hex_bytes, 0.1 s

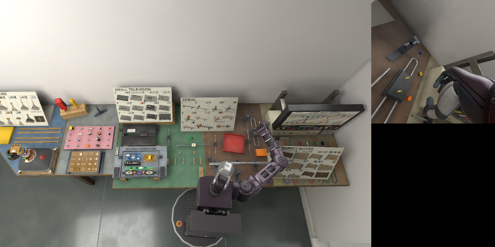R 599 1593 729, 31 95 -9, 25 1 97, 14, tips 14 21 91, 14 58 92, 5 37 63, -8 34 56, -18 33 51. Base. Camera 2472, 1 90 43, 100 -1 0

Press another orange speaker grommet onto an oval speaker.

80680781F800800800D4E800800800800800800800800800800800800800800800800800800
